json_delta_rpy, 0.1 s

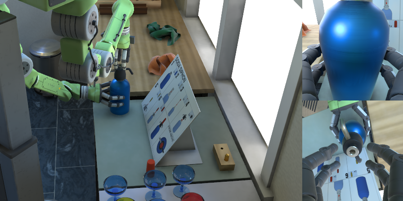R 512 -30 995, 0 1 -100, 88 47 0, 50, tips 18 -33 147, 18 33 147, -18 33 147, -18 -32 146. L 513 -27 827, 67 -73 -9, -74 -68 0, 82, tips 18 50 147, 18 -48 147, -18 -50 146, -18 50 146. Base. Camera -780 -1073 1997, 67 46 -58, 59 -80 5

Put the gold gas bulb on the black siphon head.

{"right": {"position": {"x": -0.1, "y": -14.3, "z": 7.1}, "rotation": {"roll": 0.0, "pitch": -0.1, "yaw": 2.9}, "grip": 0.39}, "left": {"grip": 0.53}}
